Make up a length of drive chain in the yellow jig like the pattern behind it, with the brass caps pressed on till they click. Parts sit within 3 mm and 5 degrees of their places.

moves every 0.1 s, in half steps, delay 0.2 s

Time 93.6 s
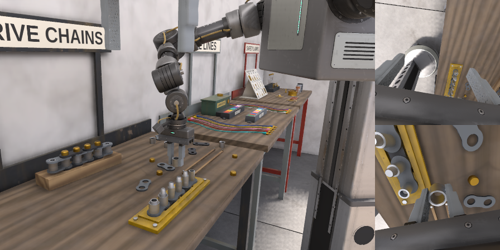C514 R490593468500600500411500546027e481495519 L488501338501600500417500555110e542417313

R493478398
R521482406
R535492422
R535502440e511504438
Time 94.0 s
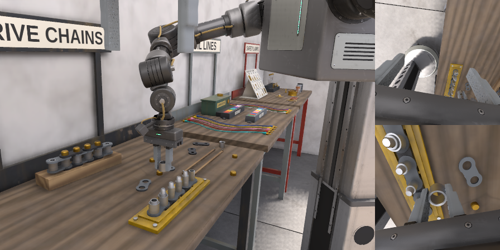C514 R485588447500600500411500546027e481494499 L487501338501600500417500555110e542417313

R525510462
R514512480
R506510494
hold
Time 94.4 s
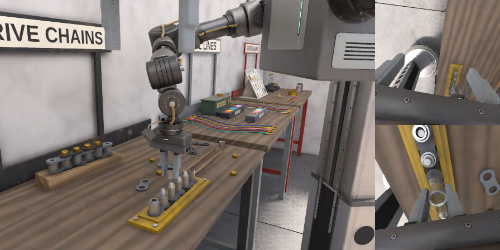C514 R491589436500600500411500546027e483495490 L488501338501600500417500555110e542416313

R500500500
hold
hold
R500502500
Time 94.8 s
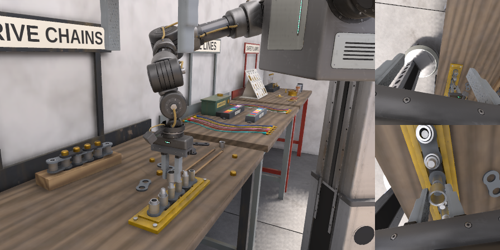C514 R491590435500600500411500546027e483496489 L488501338501600500417500555110e542416313

R500506500
R500510502
R500512502
R500512500
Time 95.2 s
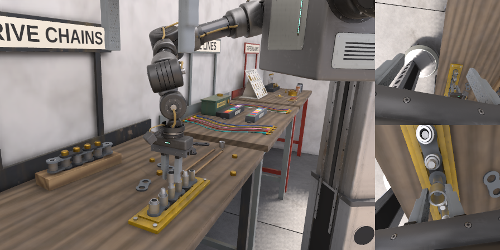C514 R491591435500600500411500546027e483497489 L488501338501600500417500555110e542416313

R500512500
R500512500
R500512500
R500512500
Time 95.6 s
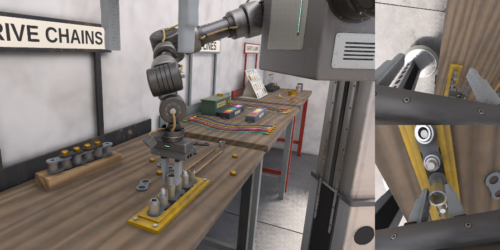C514 R491593435500600500411500546027e484498489 L488501338501600500417500555110e542416313

R500512500
R502510500
R502510500
R500512500
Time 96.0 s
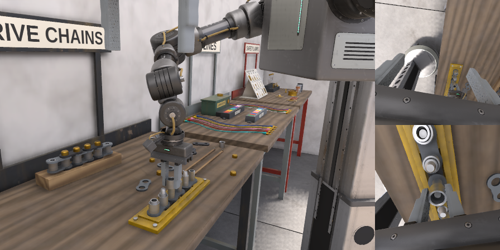C514 R491596435500600500411500546027e485500489 L488501338501600500417500555110e542416313

R500512500
R500510500
R500510500
R500512500
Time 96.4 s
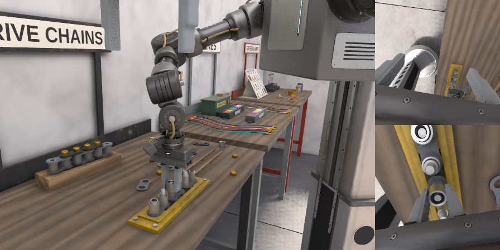C514 R491598435500600500411500546027e485501489 L488501338501600500417500555110e542416313

R502512502
R502512502
R500512500
R500512500
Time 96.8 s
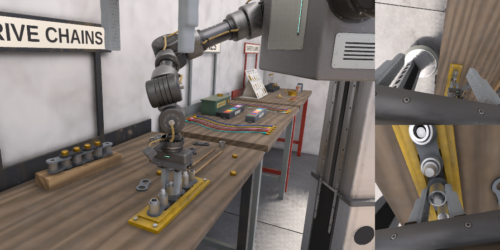C514 R492601435500600500411500546027e486503489 L488501338501600500417500555110e542416313

R500510500
R500508500
hold
hold
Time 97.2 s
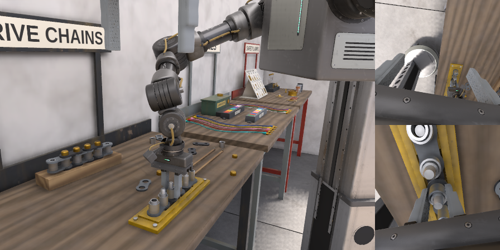C514 R491603435500600500411500546027e487505488 L488501338501600500417500555110e542416313

R500500502
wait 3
R500500500500500500512
hold
hold
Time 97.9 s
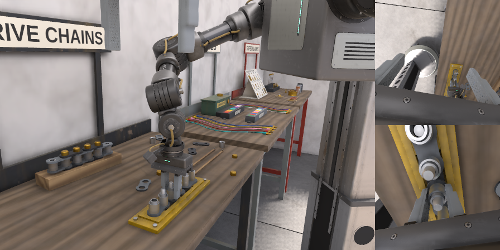C514 R491603435500600500411500546027e487505488 L488501338501600500417500555110e542416313

hold
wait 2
R500484500
R500466502
R500444504
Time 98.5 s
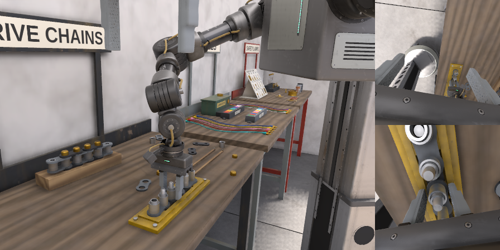C514 R491603435500600500411500546039e487504488 L488501338501600500417500555110e542416313

R500434512500500500503e480454516
R498444534
R493464558
R491484584
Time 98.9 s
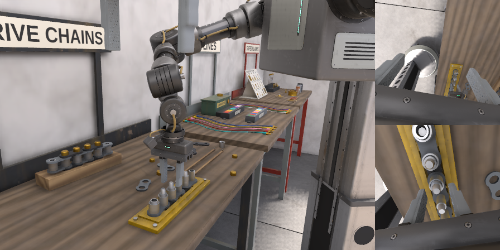C514 R491591438500600500411500546042e483496492 L488501338501600500417500555110e542416313

R491494604
R490502614e495490608
R488506614e501490608
R489510612e509492608
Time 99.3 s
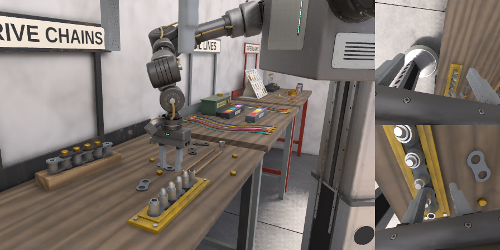C514 R489589457500600500411500546042e481494511 L488501338501600500417500555110e542416313

R490512614e517496610
R490512614e523492608
R490514614
R488512614
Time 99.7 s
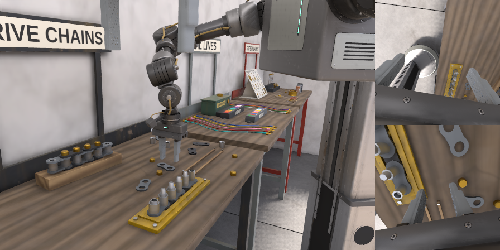C514 R487591480500600500411500546042e484493533 L488501338501600500417500555110e543417313

R490512614
R491510612
R491510612
R489512612e549482583
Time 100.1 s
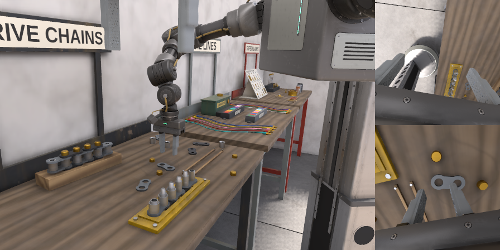C514 R485594503500600500411500546042e492491554 L488501338501600500417500555110e542417313

R488512616e551482577
R488510614e551484569
R490512614e553486565
R488512614e551488557
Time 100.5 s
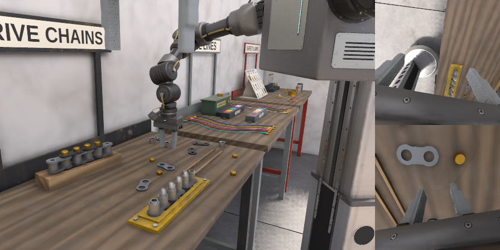C514 R483596526500600500411500546042e502488570 L488501338501600500417500555110e542417313

R489510610e545490547
R491510602e539490539
R491508592
R493508576
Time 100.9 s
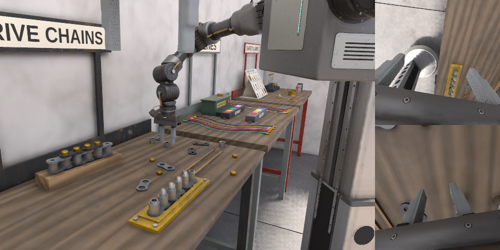C514 R481598548500600500411500546042e511486580 L488501338501600500417500555110e542417313

R493506562
R495504542
R498502528
R500500514
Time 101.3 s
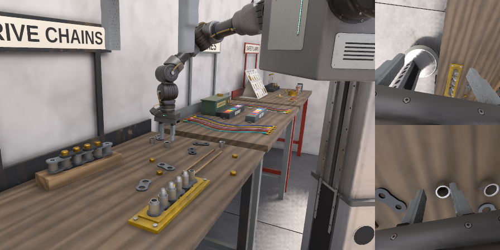C514 R479600561500600500411500546042e516485583 L488501338501600500417500555110e542417313

hold
hold
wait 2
R500514500
R500530500
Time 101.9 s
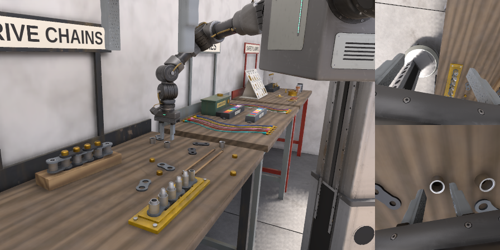C514 R479600563500600500411500546042e516485584 L488501338501600500417500555110e542417313

R502540500
R500538500
R500530500
R500520500
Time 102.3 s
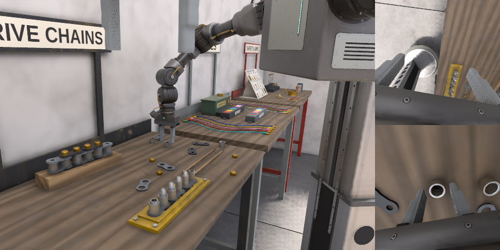C514 R480605563500600500411500546042e515489581 L488501338501600500417500555110e542417313

hold
hold
hold
R500500500500500500460
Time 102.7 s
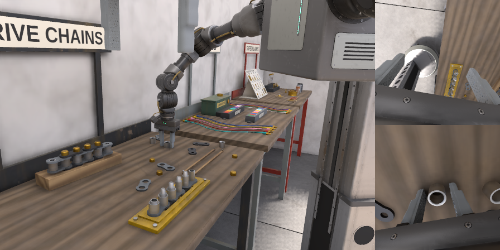C514 R479609563500600500411500546042e514491580 L488501338501600500417500555110e542417313

R500500500500500500460
R500500500500500500463
hold
hold
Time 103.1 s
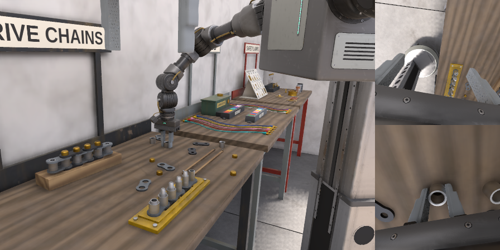C514 R479609563500600500411500546027e514491580 L488501338501600500417500555110e542417313

hold
R502486500
R502470496
R500458484e500472508
R500460466
R505470438
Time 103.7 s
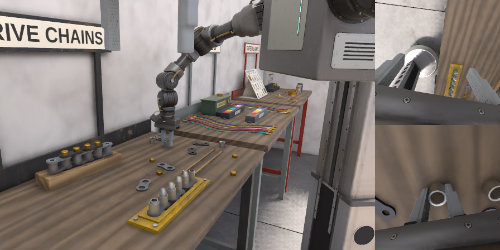C514 R479605562500600500411500546026e515488582 L488501338501600500417500555110e542416313

R507480412
R505484394
R505486390e455508457
R507486388e449506449
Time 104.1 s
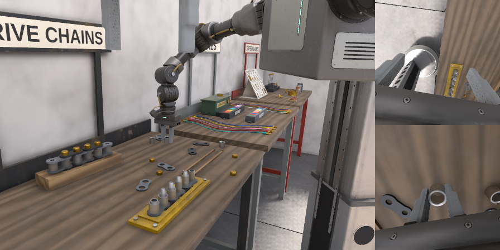C514 R480600549500600500411500546026e511487579 L488501338501600500417500555110e542416313

R507486388
R507484388
R510486386
R508486386
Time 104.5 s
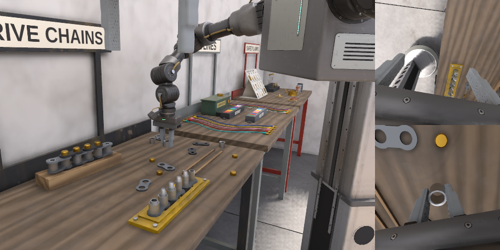C514 R482597526500600500411500546026e501489568 L488501338501600500417500555110e542417313

R507486388e447508415
R507484388e449504411
R507484388e453504405
R507486388
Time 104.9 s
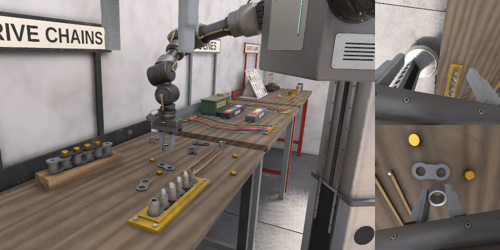C514 R483594504500600500411500546026e490491552 L488501338501600500417500555110e542417313

R507486388
R509486388
R511486388
R517486390e481502394
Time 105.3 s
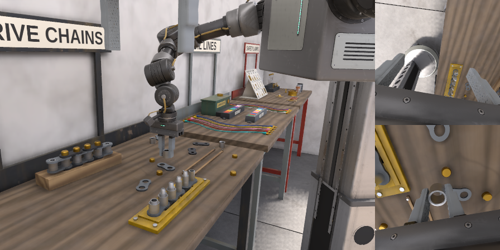C514 R484591481500600500411500546026e483493532 L488501338501600500417500555110e542417313

R525484392e487500394
R535486404e493500406
R541490419e497494414
R539498435e499488424
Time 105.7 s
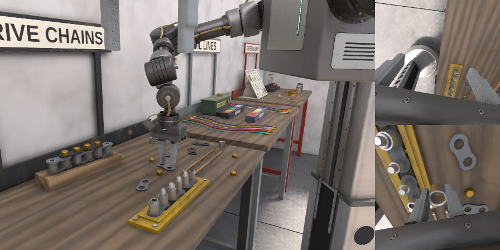C514 R488588459500600500411500546026e480494511 L488501338501600500417500555110e542416313

R531502452e503494438
R520510468e505504462
R510512482
R504510494
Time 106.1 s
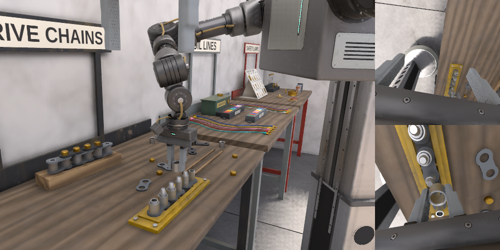C514 R496588447500600500411500546026e481493498 L488501338501600500417500555110e542417313

hold
hold
hold
hold
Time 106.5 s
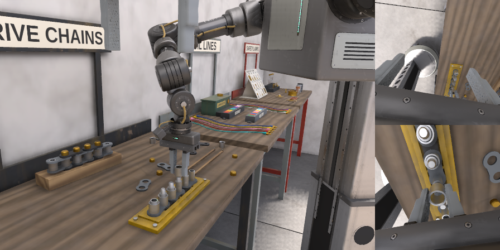C514 R497590445500600500411500546026e481494497 L488501338501600500417500555110e542416313

R500502500
R500506500
R500510500
R500512500
R500512500
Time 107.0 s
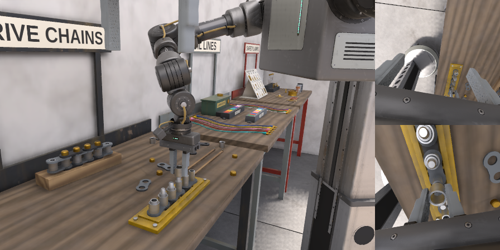C514 R497591445500600500411500546026e481495497 L488501338501600500417500555110e542416313

R500512500
R500510500
R500510502
R500512502
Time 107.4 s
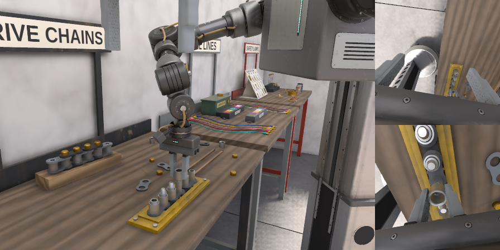C514 R497593445500600500411500546026e482496497 L488501338501600500417500555110e542416313

R500512502
R500512500
R500510500
R500512500
